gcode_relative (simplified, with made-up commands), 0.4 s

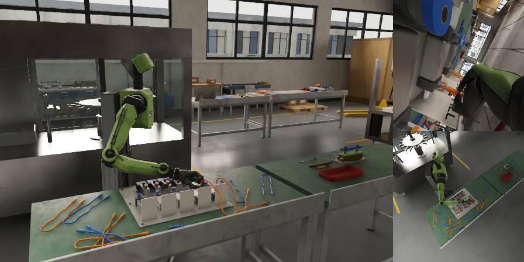R 518 -410 956, 79 -54 -29, 57 82 1, 1, tips 18 33 106, 19 55 108, 6 44 74, -10 40 66. Base. Camera 711 -1906 1629, -14 96 -24, 99 15 1

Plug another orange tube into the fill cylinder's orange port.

G91 G1 X0.0 Y0.0 Z0.0 A0.0 B0.0 C0.0 S0.0
M100 (thumb) 1.9 15.4 -8.4
M100 (index) 2.9 -13.4 -9.2
M100 (middle) 0.1 0.0 -4.4
M100 (ring) 0.0 0.1 -4.0
